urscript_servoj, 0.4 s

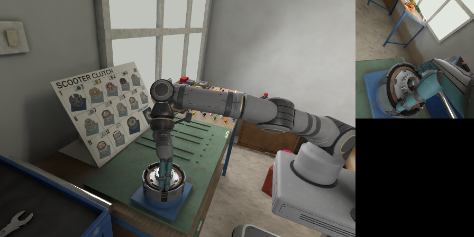R joints 134 -68 120 36 91 100 -100, 481 355 907, 0 2 -100, -48 88 2, 81, tips 12 -9 103, 18 88 105, 3 88 105. Torso joints 456. Base. Camera 304 719 1279, 35 -82 -45, -90 -42 7
servoj([2.3375, -1.1787, 2.0925, 0.6341, 1.5839, 1.7402, -1.7435])
rq_move(0)
set_thumb([0.012, -0.009, 0.103])
set_index([0.018, 0.088, 0.105])
set_middle([0.003, 0.088, 0.105])
set_torso([0.456])
set_base([0.000, 0.000, 0.0000])

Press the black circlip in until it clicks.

servoj([2.3355, -1.2005, 2.1004, 0.6499, 1.5874, 1.7260, -1.7635])
set_thumb([0.013, -0.009, 0.104])
set_index([0.018, 0.087, 0.105])
set_middle([0.004, 0.088, 0.105])
set_torso([0.455])
set_base([0.000, 0.000, 0.0001])
